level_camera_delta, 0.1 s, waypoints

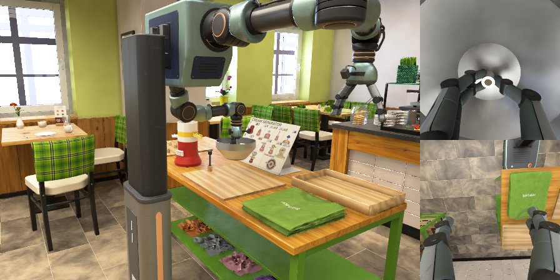R 439 122 949, 0 100 0, -53 0 85, 126, tips 0 -75 146, 12 74 147, -12 74 147. L 138 424 1644, 0 100 0, 19 0 -98, 10, tips 0 14 144, 12 -13 146, -12 -13 145. Base. Camera 562, 0 21 98, 100 0 0

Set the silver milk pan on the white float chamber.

R500500499500500500500 L454454546500500499491t500483492i500515494m500512495 B500500500
